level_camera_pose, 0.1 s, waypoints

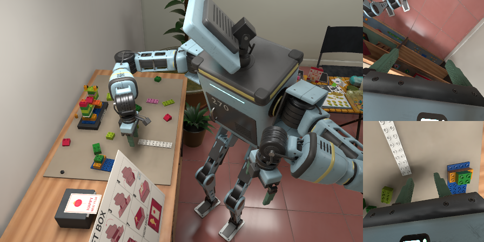R -198 877 822, 5 100 -1, -16 0 -99, 47. L 260 758 509, -1 100 0, 27 0 -96, 110. Base. Camera 963, 1 68 73, 100 -1 0
R450719455505600499484500401047 L565690377499600500527500404110 B500500500

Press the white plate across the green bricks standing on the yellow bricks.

R462721461507600499484500401047
